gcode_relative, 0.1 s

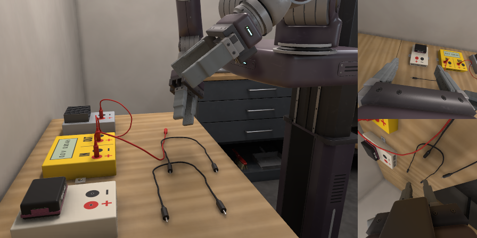R 303 84 987, 25 63 -74, -67 -44 -60, 31. L 349 301 1137, 80 -1 -60, -3 -100 -1, 94. Base. Camera 467 794 1215, -20 -93 -30, -98 21 0

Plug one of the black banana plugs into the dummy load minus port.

T1 G91 G1 X-14.1 Y4.0 Z-2.6 A1.0 B5.7 C-3.8 S30.8
